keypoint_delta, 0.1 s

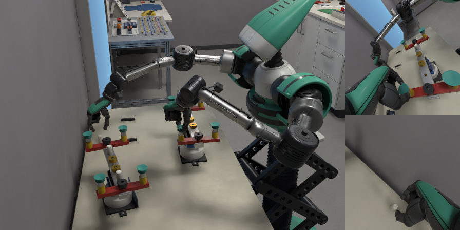R -329 718 1356, 0 100 0, -96 0 -27, 20, tips 15 22 124, 15 71 126, 7 43 74, -10 40 66, -22 39 60. L 14 589 1102, -2 100 4, 44 5 -90, 9, tips 18 -29 123, 16 -62 125, 7 -45 63, -10 -43 56, -22 -42 51. Base. Camera 786, -1 44 90, 100 3 0

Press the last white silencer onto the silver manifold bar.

R499501500505500501496500498t500500500i501500500m500500500r500500500l501501499 L499498500497500508505501492t502469487i506530485m500500500r500500500l501500500 B500500500
